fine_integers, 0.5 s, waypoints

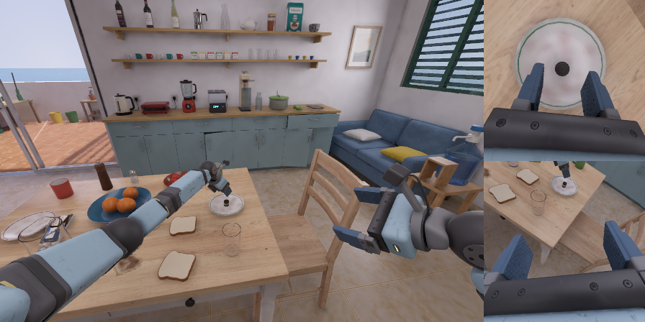R 526 -53 388, 48 78 -40, 86 -32 40, 94. L 843 427 109, 47 -16 -86, -34 -94 -1, 50. Camera 152 36 664, 82 35 -45, 39 -92 0
52616,-5300,38760,-17789,-16098,-15091,9400,84341,42697,10887,29112,-5142,7870,5037

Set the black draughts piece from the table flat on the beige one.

52611,-5283,38780,-17796,-16104,-15090,9400,81176,43818,14351,29083,-5143,7833,5037
